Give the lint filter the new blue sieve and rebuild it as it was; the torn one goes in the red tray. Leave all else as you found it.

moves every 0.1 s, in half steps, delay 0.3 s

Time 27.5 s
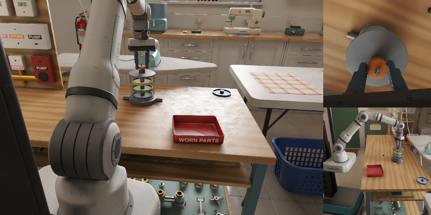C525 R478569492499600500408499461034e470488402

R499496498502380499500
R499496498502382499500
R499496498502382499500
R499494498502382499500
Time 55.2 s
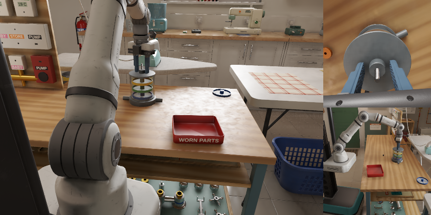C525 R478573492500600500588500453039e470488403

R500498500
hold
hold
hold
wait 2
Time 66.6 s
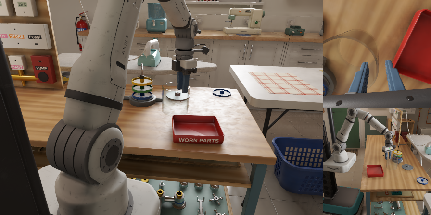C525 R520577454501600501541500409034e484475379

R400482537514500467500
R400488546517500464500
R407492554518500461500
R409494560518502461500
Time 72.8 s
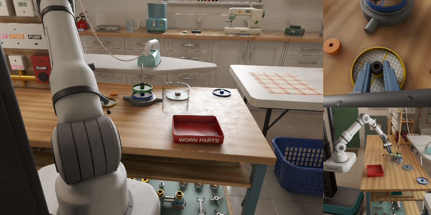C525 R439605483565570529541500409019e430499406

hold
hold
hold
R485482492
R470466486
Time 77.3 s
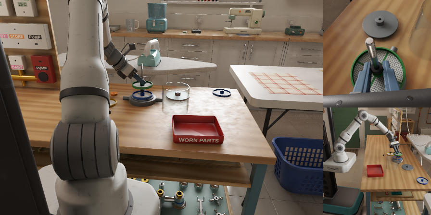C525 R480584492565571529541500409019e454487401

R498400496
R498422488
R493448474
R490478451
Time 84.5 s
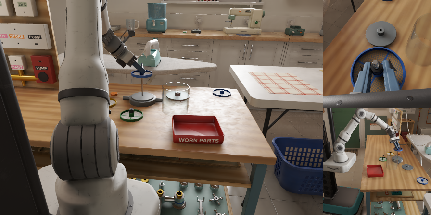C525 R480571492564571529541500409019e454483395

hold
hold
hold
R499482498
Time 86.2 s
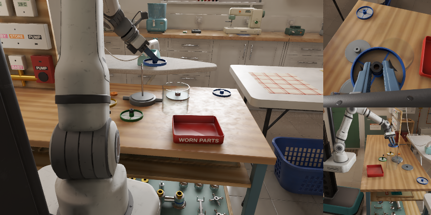C525 R499556468567571522531501405019e462470373

R569546409500516500500
R568546407500516500500
R568550410500516500500
R565554413499514498500
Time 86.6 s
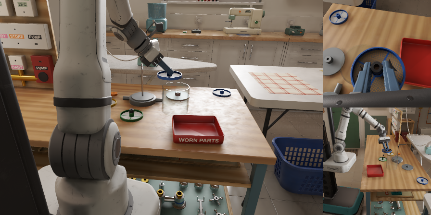C525 R513564449569571515521500402019e466468366

R564562416500512500500
R560568421500512500500
R548572436500510500500
R535572454499508498500
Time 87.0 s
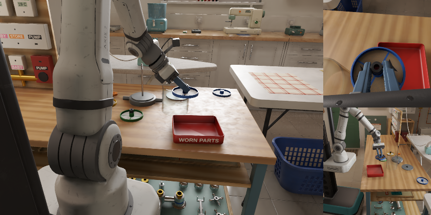C525 R527575431570571508511500401019e470467363

R518560474499506498500
R508544489
R501522497
hold
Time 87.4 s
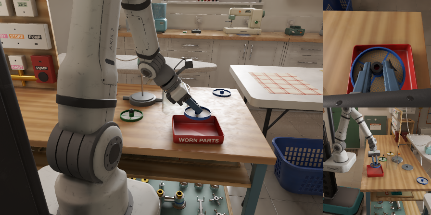C525 R534589421571570504505500400019e476470371

hold
hold
R500518500
R498536501
R498550501
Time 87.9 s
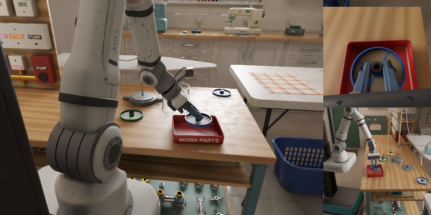C525 R534592421571570503505500400019e477471373

R498550501
R500538500501500502500
R500524500
R500510500
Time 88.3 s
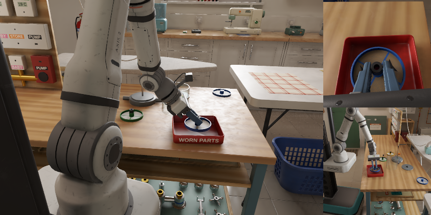C525 R534598421571570503504500400019e478474379

R499504498500500500515
hold
hold
hold
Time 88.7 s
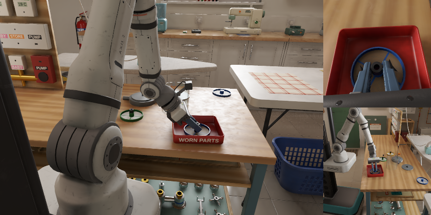C525 R534604421571571503504500400019e480477384

hold
hold
hold
hold
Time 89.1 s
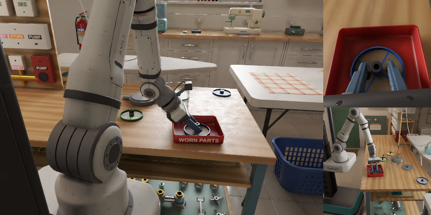C525 R534604421571571503504500400034e480477384

R500484500
R500472500
R499476498
hold
R500500500
R500500500500500500466
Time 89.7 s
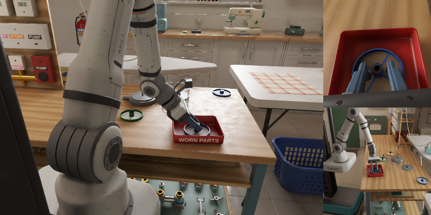C525 R534601421571571503505500400034e479475381

hold
hold
hold
hold
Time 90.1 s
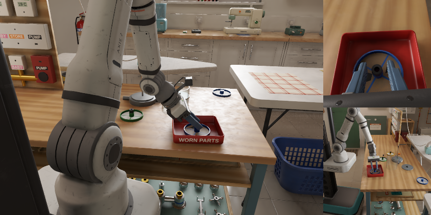C525 R534600421571571503504500400034e479475380

hold
hold
hold
R500470500
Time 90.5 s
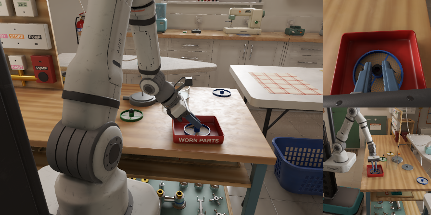C525 R534600421570571503504500400017e479475380

R501440502
R508416514500500500500
R516416530
R529430559500498500500
R540450580
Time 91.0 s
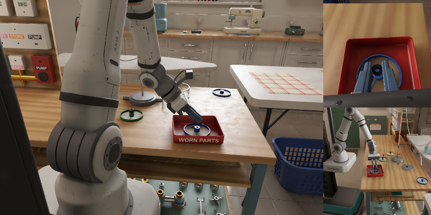C525 R534593421570571504505501400017e477472375

R549470596499496498500
R552484602
R550492603500496500500
R550496603500496500500
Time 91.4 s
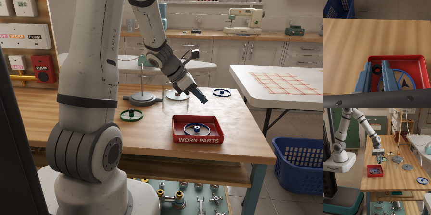C525 R541580434570571504506500400017e476470370

R552502602502496499500
R552506602502494499500
R552508602
R550510603500494500500
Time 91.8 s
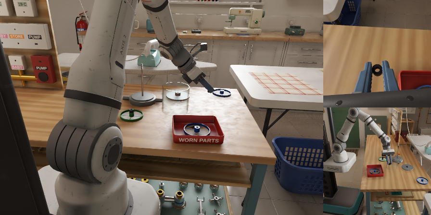C525 R551579455570571505508499400017e482477383

R549514601
R549516601502496499500
R549518601502496499500
R551520600502496499500
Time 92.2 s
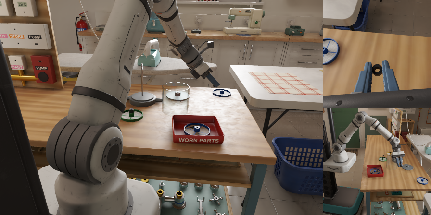C525 R561581476570571507511499401017e489487397

R551524600502496499500
R550526598
R545528589501496497500
R540530580
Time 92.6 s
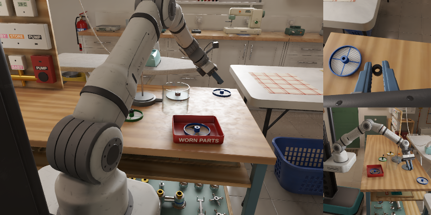C525 R571584496570571509513500401017e495503410

R533532566
R525540550500498500500
R516538530
R508520514
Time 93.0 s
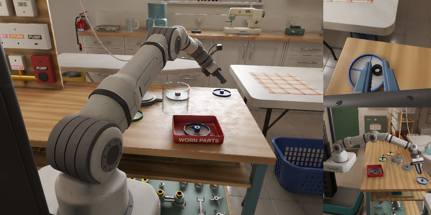C525 R580591516570571510515500401017e502536425

hold
R500496500502500499500
hold
hold
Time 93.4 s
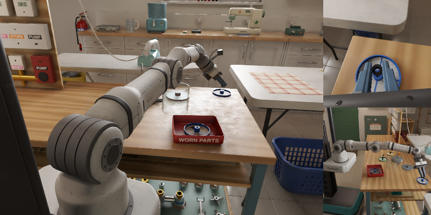C525 R582596520570571511516499401017e504553428

R498516501
R499530503
R499534503
R498522501
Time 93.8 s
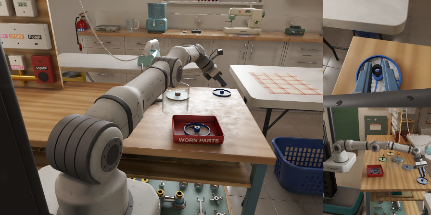C525 R582597520570571511516500401017e504552428

R497508499
R499502498500500500519
hold
hold
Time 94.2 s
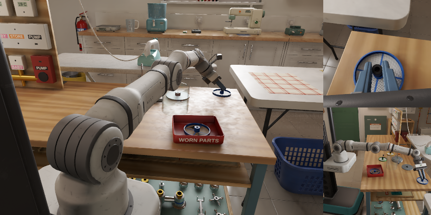C525 R582602520570571511516500401017e504555428

hold
hold
hold
hold
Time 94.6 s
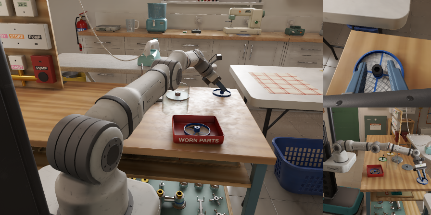C525 R582602520570571511516500401036e504554428

hold
R500512500
R498522501
R498520501
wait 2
R502500499500500500464
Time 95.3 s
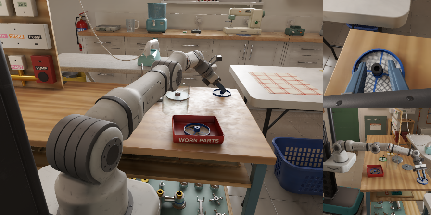C525 R582604520570571511516500401036e504556428

hold
hold
R499498498
hold
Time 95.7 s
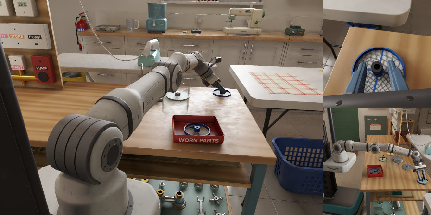C525 R582605520570571511516500401036e504556428

hold
hold
hold
hold
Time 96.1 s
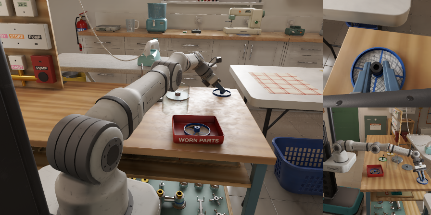C525 R582605520570571511516500401019e504555428

R500482500
R496464500
R479446495500498500500
R458438489500496500500
R433432481500496500500
R415436477500494500500
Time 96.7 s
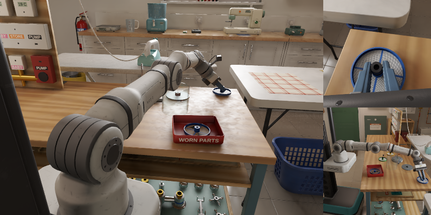C525 R581601520570571511516500401018e503549428

R406440477500494500500
R405442474499494503500
R405446474499494503500
R403448475498492501500
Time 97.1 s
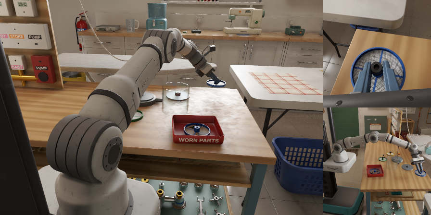C525 R570590517570570514519500402018e497527424

R403450475500492500500
R403450475500492500500
R400450474498492501500
R400452474498492501500
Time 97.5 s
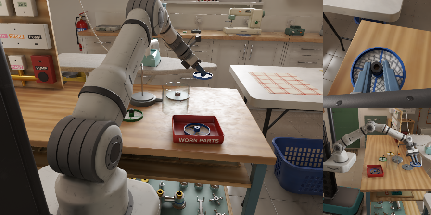C525 R550578512569571517524500403018e486507416

R400454474500492500500
R400456474500492500500
R398456475498492501500
R397458473498492501500
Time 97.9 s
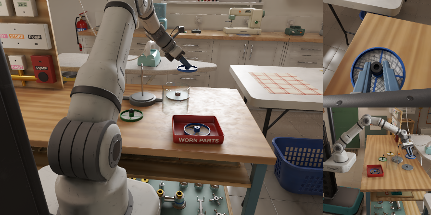C525 R530568506568570521530500405018e476494408

R397460473501494502500
R397462473501494502500
R400468474500494500500
R403476475498494501500
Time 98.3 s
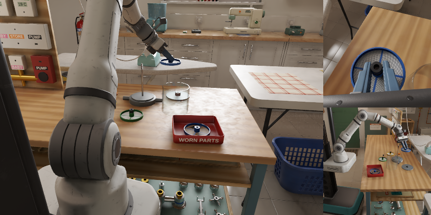C525 R507559500566570526536500407018e464483397

R418490478
R437506484500496500500
R463522490500498500500
R482526496
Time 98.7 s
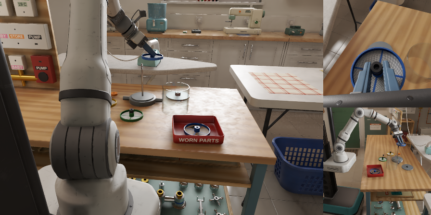C525 R489553495565571528540500408018e459480391

R495518498
hold
R500502500
R500500500
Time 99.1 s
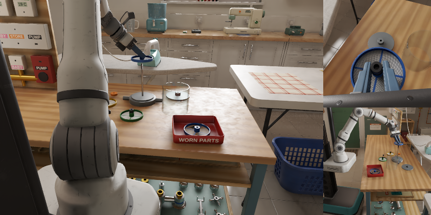C525 R480556493565571529541500409018e455479390

hold
hold
R500508500
R500520500
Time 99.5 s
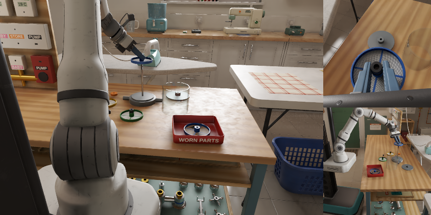C525 R480557493564571529541500409018e455479391

R500528500
R500528500
R500526500
R500526500
